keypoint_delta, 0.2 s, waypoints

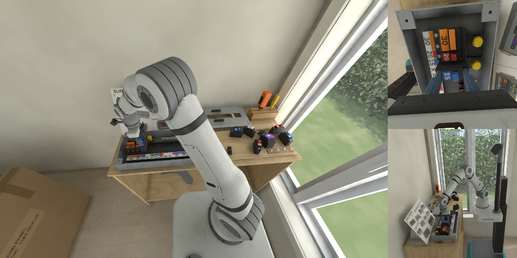R -286 579 420, 1 100 -1, -9 1 100, 45. Base. Head -5 49. Camera 694, 0 76 66, 100 0 0

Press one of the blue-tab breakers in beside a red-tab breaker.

R495506499499501512501500488 B500500500
